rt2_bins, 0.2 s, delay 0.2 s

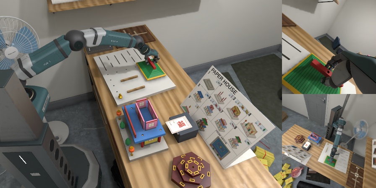R 454 -673 89, 11 4 -99, 34 -94 0, 28, tips 15 25 125, 24 69 125, 7 68 125. Base. Camera -655 -549 928, 70 -4 -72, -4 -100 1

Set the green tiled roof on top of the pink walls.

0 128 128 128 128 128 128 225 128 130 128 127 129 128 128 125 128 128 128 128
